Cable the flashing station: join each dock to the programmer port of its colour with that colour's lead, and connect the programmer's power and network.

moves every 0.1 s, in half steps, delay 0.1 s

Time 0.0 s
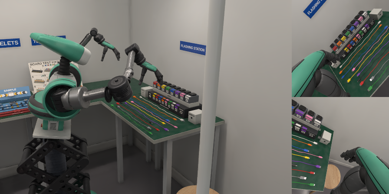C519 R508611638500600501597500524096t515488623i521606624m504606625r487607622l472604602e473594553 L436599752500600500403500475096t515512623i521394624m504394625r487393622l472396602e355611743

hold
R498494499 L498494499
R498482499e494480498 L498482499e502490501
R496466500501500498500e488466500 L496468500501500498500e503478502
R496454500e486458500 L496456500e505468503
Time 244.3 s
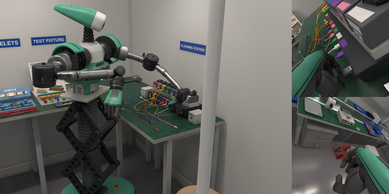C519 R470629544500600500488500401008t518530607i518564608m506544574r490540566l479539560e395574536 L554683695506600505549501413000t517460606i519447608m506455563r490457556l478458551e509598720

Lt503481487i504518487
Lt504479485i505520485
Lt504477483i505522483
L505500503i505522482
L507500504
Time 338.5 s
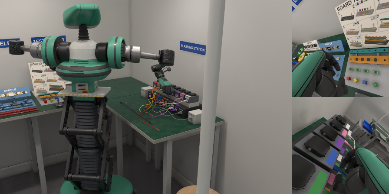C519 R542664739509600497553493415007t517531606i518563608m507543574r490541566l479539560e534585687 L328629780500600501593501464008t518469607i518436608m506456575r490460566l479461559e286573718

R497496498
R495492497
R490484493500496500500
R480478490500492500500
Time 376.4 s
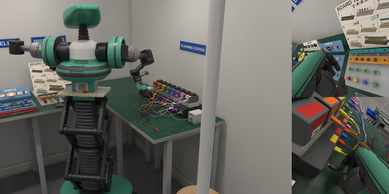C519 R500684782508600505551500414000t517541606i519555609m506545563r489543556l478542551e502593734 L328629780500600501593501464008t518469607i518436608m506456575r490460566l479461559e286573718

R508500505
Rt504523483i505477482
hold
hold
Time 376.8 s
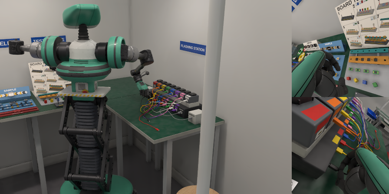C519 R500684783508600505551500414000t517541606i519555609m506545563r489543556l478542551e501593734 L328629780500600501593501464008t518469607i518436608m506456575r490460566l479461559e286573718

R508498503
R510498507
R510498507
R510500507
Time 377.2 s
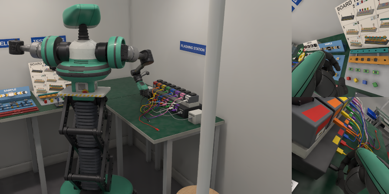C519 R501684783508600505551500414000t517541607i519555609m506545563r489543556l478542551e501593734 L328629780500600501593501464008t518469607i518436608m506456575r490460566l479461559e286573718

R508500505
hold
hold
hold
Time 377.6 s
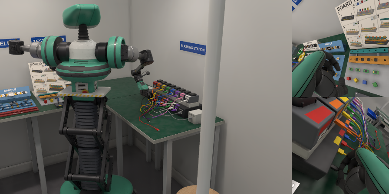C519 R501684783508600505551500414000t517541607i519555609m506545563r489543556l478542551e501594734 L328629780500600501593501464008t518469607i518436608m506456575r490460566l479461559e286573718

R508498505
R511498509
R512498510
R514500511
R514498511
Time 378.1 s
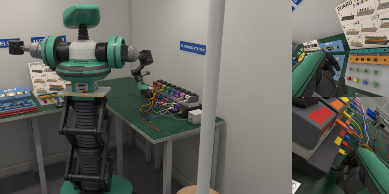C519 R502684784508600504551500414000t516542607i519555609m506545563r489543556l478542551e501594735 L328629780500600501593501464008t518469607i518436608m506456575r490460566l479461559e286573718

R514498511
Rt506523482i506476481
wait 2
Rt505520484i505478483l500499501
R512498510t503509494i503489491m500499505r501498503l501498502
R509498508t502495499i500503497m500501507r501497507l501499504
R507500507t501488500i499508498m500499509r500498509l501499505
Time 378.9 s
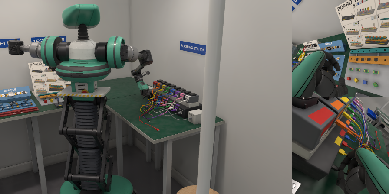C519 R502684784508600505551500414000t516542606i518556609m506544566r490542558l478540552e501594735 L328629780500600501593501464008t518469607i518436608m506456575r490460566l479461559e286573718

R502500504t502486501i499508499
R500498500t500490501i499507500m500499504
R499494497t500498500l500500502
R494490494i500500501
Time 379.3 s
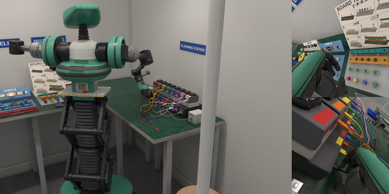C519 R502684785509600505551500414010t517529607i517565608m506543573r490540565l478540557e501593735 L328629780500600501593501464008t518469607i518436608m506456575r490460566l479461559e286573718

R490478493499496502500i500498500l500500502
R488468492499490502500
R485458490499482502500
R483452486497474501500l501499501
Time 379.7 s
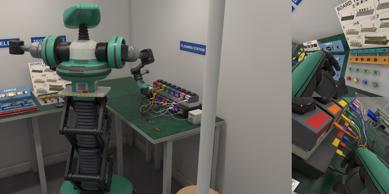C519 R500679783508600505555500416008t517530606i518564608m506543574r490540566l478540559e505590733 L328629780500600501593501464008t518469607i518436608m506456575r490460566l479461559e286573718

R486446481497466501500
R492444478497462501500
R502440475497460501500
R510438470494458501500
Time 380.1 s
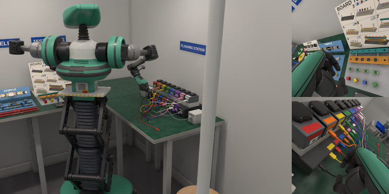C519 R498668779506600505573499432008t517530606i518564608m506543574r490540566l479539560e512582728 L328629780500600501593501464008t518469607i518436608m506456575r490460566l479461559e286573718

R516438468494458501500
R519438467494460501500
R519436467497460501500
R519436467497460501500
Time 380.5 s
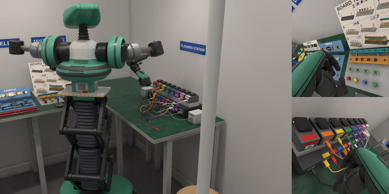C519 R501654772503600504591499459008t517530606i518564608m506543574r490540566l479539560e522574719 L328629780500600501593501464008t518469607i518436608m506456575r490460566l479461559e286573718

R520436465496460502500e541464436
R519436467494460501500e539470432
R519438467494460501500
R519438467497460501500
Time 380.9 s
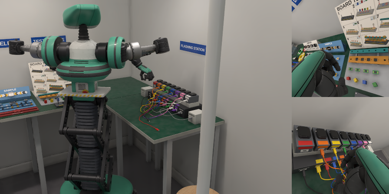C519 R504642766502600502599499484008t517530606i518564608m506543574r490540566l479539560e529568705 L328629780500600501593501464008t518469607i518436608m506456575r490460566l479461559e286573718

R518442469497462501500
R516448472497466501500
R513462480497476501500
R508476488497484501500
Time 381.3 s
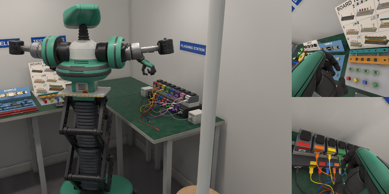C519 R508630759500600501599500511008t517530606i518564608m506543574r490540566l479539560e534569690 L328629780500600501593501464008t518469607i518436608m506456575r490460566l479461559e286573718

R503488495
hold
R500498500500500500500
hold
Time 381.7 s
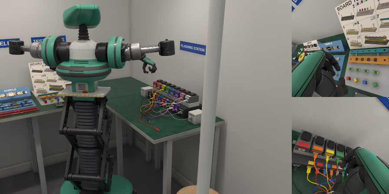C519 R508629759500600500599500514008t517530606i518564608m506543574r490540566l479539560e534569688 L328629780500600501593501464008t518469607i518436608m506456575r490460566l479461559e286573718

hold
B500500497
B500499492
B500499485
B500499478
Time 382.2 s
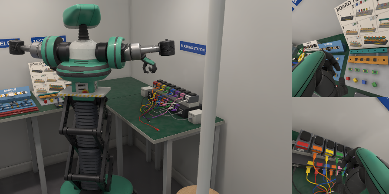C519 R509629757500600500599500513008t517530606i518564608m506543574r490540566l479539560e535569686 L330629781500600501593501463008t518469607i518436608m506456575r490460566l479461559e287573720

B499500472
B499500466
B500500460
B500499454
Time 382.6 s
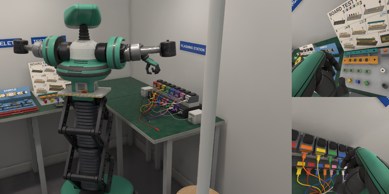C519 R516629748500600500600500504008t517530606i518564608m506543574r490540566l479539560e535569674 L339629787500600501589501455008t518469607i518436608m506456575r490460566l479461559e292573731

B500499449
B500499444
B500499438
B500498433
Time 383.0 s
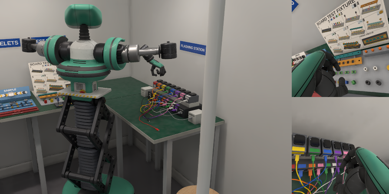C519 R527629729500600500599500487008t517530606i518564608m506543574r490540566l479539560e534569654 L360629797500600501580501441008t518469607i518436608m506456575r490460566l479461559e302573748

B500498429
B500498426
B499499422
B499499419
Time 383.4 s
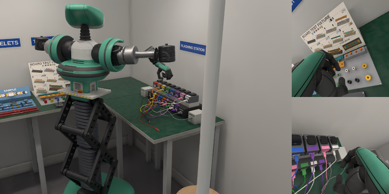C519 R536629706500600500595500470008t517530606i518564608m506543574r490540566l479539560e527569628 L383629803500600501568501427008t518469607i518436608m506456575r490460566l479461559e320573768

B499499416
B500498413
B500498411
B500498410
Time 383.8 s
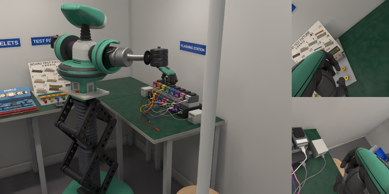C519 R539629670500600500584500445008t517530606i518564608m506543574r490540566l479539560e512569600 L419629805500600501546501411008t518469607i518436608m506456575r490460566l479461559e346573786

B499498409
B500498408
B500498408
B500498409
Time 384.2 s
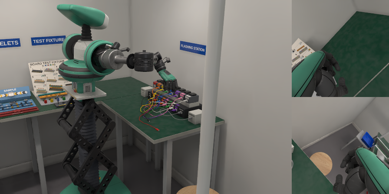C519 R534629636500600500567500425008t517530606i518564608m506543574r490540566l479539560e490569575 L452629797500600501522501402008t518469607i518436608m506456575r490460566l479461559e377573798

B499498410
B499499411
B499499412
B500498415
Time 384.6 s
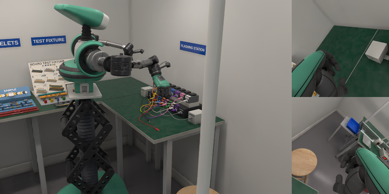C519 R523629608500600500548500413008t517530606i518564608m506543574r490540566l479539560e463569557 L478629784500600501500501400008t518469607i518436608m506456575r490460566l479461559e409573802

B500498417
B500498421
B499499424
B500499428
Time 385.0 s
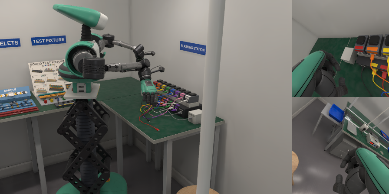C519 R505629583500600500527500404008t517530606i518564608m506543574r490540566l479539560e435569547 L502629764500600501477501403008t518469607i518436608m506456575r490460566l479461559e438573798

B500499432
B500498436
B499499441
B500499446
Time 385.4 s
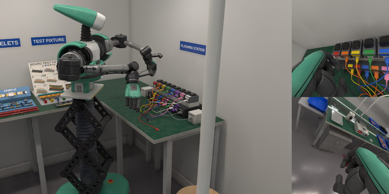C519 R484629565500600500506500400008t517530606i518564608m506543574r490540566l479539560e411569544 L519629742501600500457501410008t518469607i518436608m506456575r490460566l479461559e460573790

B500499453
B500499458
B500499464
B500500470
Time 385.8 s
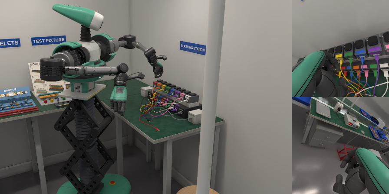C519 R471629557500600500495500400008t517530606i518564608m506543574r490540566l479539560e395569545 L526629729501600500447501415008t518469607i518436608m506456575r490460566l479461559e474573782

B500500476
B500500482
B500499489
R500500500
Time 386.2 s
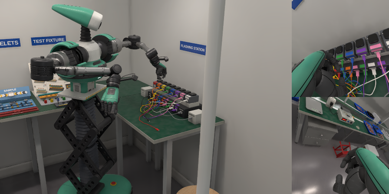C519 R464629553500600500489500401008t517530606i518564608m506543574r490540566l479539560e389569545 L529629722501600500442501419008t518469607i518436608m506456575r490460566l479461559e480573778

hold
hold
hold
L498508489500502500500
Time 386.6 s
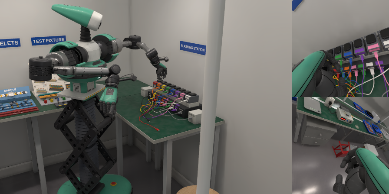C519 R463629553500600500488500401008t517530606i518564608m506543574r490540566l479539560e388569545 L529629721501600500442501419008t518469607i518436608m506456575r490460566l479461559e480573778

L495516475500504500500t500497499i501503499m500500499r500500499l500500499
L490530456500506500500t500500499i500501500r500500501l500500501
L487540442500508500500t500498499i500502499r500500499l500500499
L485554424500512500500t500501500i499500500r500500501l500500501
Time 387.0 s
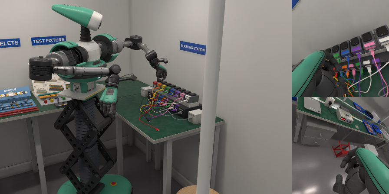C519 R463629553500600500488500401008t517530606i518564608m506543574r490540566l479539560e388569545 L528633715501600500439501421006t518468606i518437608m506456574r490460566l479461560e486573773

L483562413500514500500m500500501
L481566407500514500500
L480566406498514499500
L480564406498516499500e547526416
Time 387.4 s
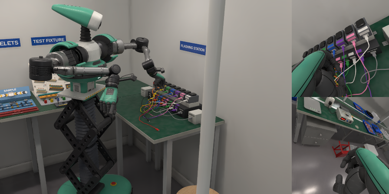C519 R463629553500600500488500401008t517530606i518564608m506543574r490540566l479539560e389569545 L524646698501600501432501427007t518469606i518437608m506456574r490460566l478461560e497578758

L480566406497516501500e540528412
L480566406499514502500e534532407
L481566407500514500500e526538405
L480564409498514499500
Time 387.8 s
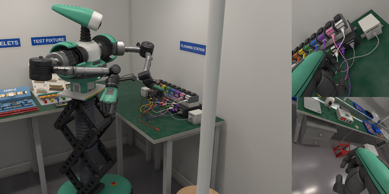C519 R463629553500600500488500401008t517530606i518564608m506543574r490540566l479539560e389569545 L520661676500600500424501435007t518469606i518437608m506456574r490460566l478461560e504584739

L481566412498516499500
L482566422498516499500
L486568436498514499500
L490562456497512501500
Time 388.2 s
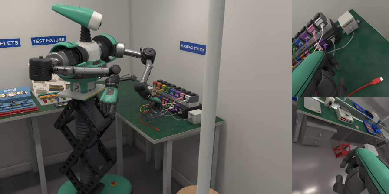C519 R463629553500600500488500401008t517530606i518564608m506543574r490540566l479539560e388569545 L516673661501600500418501443007t518469606i518437608m506456574r490460566l478461560e505593722

L495554475500512500500
L498540489500508500500
L499526497498506499500
L499512502
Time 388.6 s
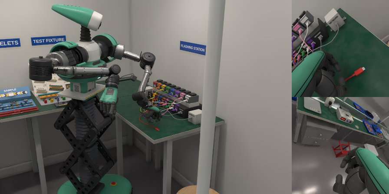C519 R463629553500600500488500401008t517530606i518564608m506543574r490540566l479539560e388569545 L515684656501600500414501448007t518469606i518437608m506456574r490460566l478461560e503597717

hold
hold
hold
L505508492500498500500
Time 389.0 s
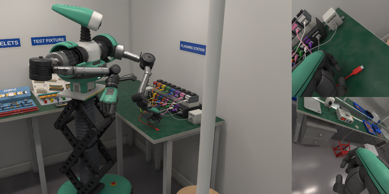C519 R463629553500600500488500401008t517530606i518564608m506543574r490540566l479539560e388569545 L515685656501600499414500449007t518469606i518437608m506456574r490460566l478461560e503597718

L508518484
L510528480500496500500
L510530480
L506528487
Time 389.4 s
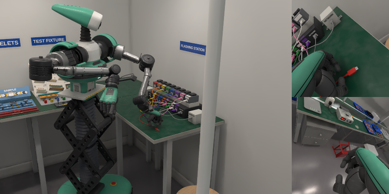C519 R463629553500600500488500401008t517530606i518564608m506543574r490540566l479539560e388569545 L517690653501600500415500447007t518469606i518437608m506456574r490460566l478461560e502600713

L502520497
hold
hold
hold
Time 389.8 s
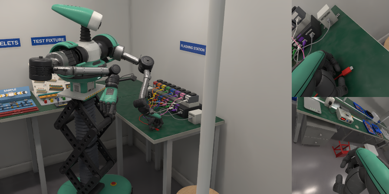C519 R463629553500600500488500401008t517530606i518564608m506543574r490540566l479539560e388569545 L518692652501600499415501447007t518469606i518438607m506456574r490460566l478461560e501602712

Lt499500500i500500501
Lt499497500i500502501
Lt499495500i500504501
hold
Li500505500
Li501505500
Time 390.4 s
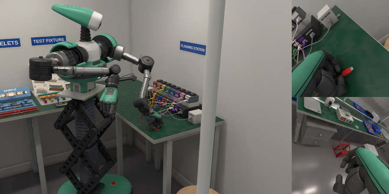C519 R463629553500600500488500401008t517530606i518564608m506543574r490540566l479539560e389569545 L518692652501600499415501447001t517465606i518440608m506456574r490460566l478461560e501601712

Lt501499500i501505500
Lt501498500i501505500
L497504498t500498500i500505500
Lt500497500i500505500
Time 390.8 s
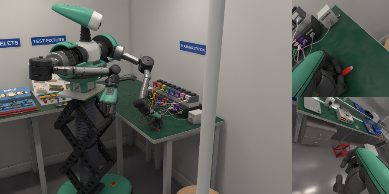C519 R463629553500600500488500401008t517530606i518564608m506543574r490540566l479539560e388569545 L518692652501600499415501447000t518463606i519445608m506456575r490460566l478461560e501601712

Lt500502500i500502500
Lt501497498i501504498m500500499r500500499l501500499
Lm500500498r500500498l501500498
Lm500500497r500500497
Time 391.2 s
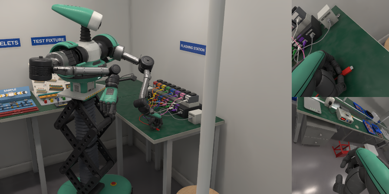C519 R463629553500600500488500401008t517530606i518564608m506543574r490540566l479539560e388569545 L518692652501600499415501447000t518462606i519446607m507456574r490460566l479461559e501602712

Lt500497499l500499498
Li500504499
hold
L496498500
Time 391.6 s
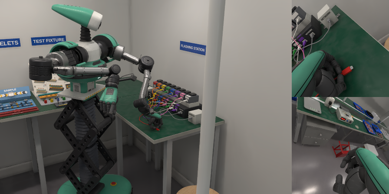C519 R463629553500600500488500401008t517530606i518564608m506543574r490540566l479539560e388569545 L518692652501600499415501447000t518462606i519447607m507456571r490460563l479460557e501601712

L496492500499498502500
L498476499499494502500
L499456502500488500500
L491442511501480498500t501496498i501505498m500500499r500500499
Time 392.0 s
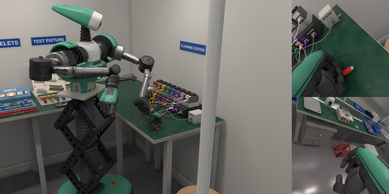C519 R463629553500600500488500401008t517530606i518564608m506543574r490540566l479539560e388569545 L517687652501600499417500444000t518462606i519447608m507456571r490460563l479460557e502600713

L481440521501470498500t501495497i501505497l500500499
L465450539501464498500t500494497i501506497
L452460552501462498500t500493497i501507496m500500499r500499499e505488529
L441472566501460498500e509472530
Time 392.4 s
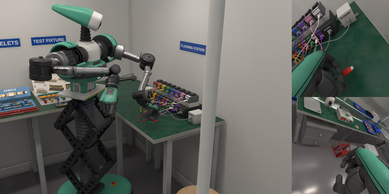C519 R463629553500600500488500401008t517530606i518564608m506543574r490540566l479539560e388569545 L509676661502600499435501424000t518462606i519447608m507456570r490459562l478460556e503597718

L438478574499460497500t501492496i502508495l501500499e513456525
L439484584500458500500t501491495i502509495m500500499r500500499e509464537
L444484587500458500500e501490558
L449482591502458501500t501490494i500510494e493506574
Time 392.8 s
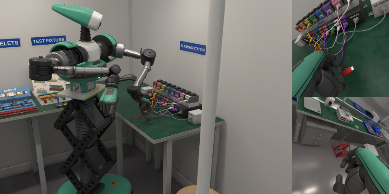C519 R463629553500600500488500401008t517530606i518564608m506543574r490540566l479539560e388569545 L498673677504600499459500409000t517462606i519448608m507456569r490459561l479460556e505591726

L454482594503460499500t502489494i502511493m500500499l500500499e488506578
L462482597501458498500e484496585
L464484596501458498500t502487493i502512492r500499499
L470484598501458498500
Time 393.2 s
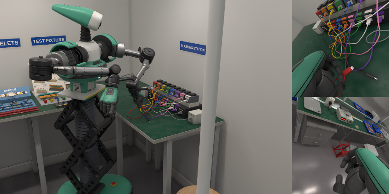C519 R463629553500600500488500401008t517530606i518564608m506543574r490540566l479539560e388569545 L491670694505600500484500401000t517462606i519448608m507456568r490459561l479460555e502591743

L475484598501460498500
L480484601500460500500t502486491i503514490m500500499r500500499l500499499
L485484600500460500500
L490484601501460498500t502484490i503515489
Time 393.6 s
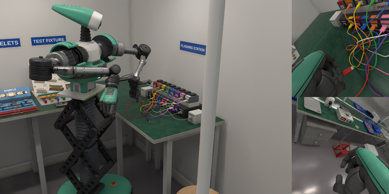C519 R463629553500600500488500401008t517530606i518564608m506543574r490540566l479539560e388569545 L487666717506600501516500401000t517461606i519448609m507456567r490458560l478459554e492587764

L494486601501460498500
L497486600501460498500t503483490m500499499r500500499
L502486601501462498500t503483489i504516488
L505484603501466498500
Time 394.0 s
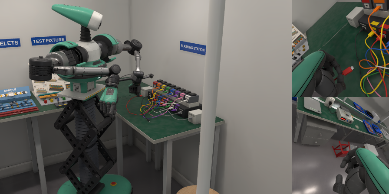C519 R463629553500600500488500401008t517530606i518564608m506543574r490540566l479539560e388569545 L486664735506600502539499408000t517461607i519447609m507456567r490459559l478459554e474581782

L509484608501474498500t503482488i504517487m500500499l500500499
L514486611500484500500
L516486612500492500500t503481487i504518486m500500499r500499499e399480535
L520486613e406486525
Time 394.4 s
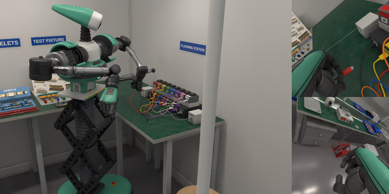C519 R463629553500600500488500401008t517530606i518564608m506543574r490540566l479539560e388569545 L489661758506600502551499414000t517461606i519447609m507456566r490458559l478459553e453576792

L523486612t503480486i504519485m500500499e419492515
L529488607i505520484r499500499l501499499
L533492597t504479485m500500499
L538500577
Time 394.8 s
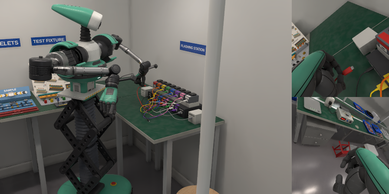C519 R463629553500600500488500401008t517530606i518564608m506543574r490540566l479539560e388569545 L496658782506600503551499414000t517461606i519447609m507455564r490458557l479458552e440574794

L545510553t504478484i505521483r500499499
L548520526
L545524508t504477483i505522482m500500499l500500499
L536520499
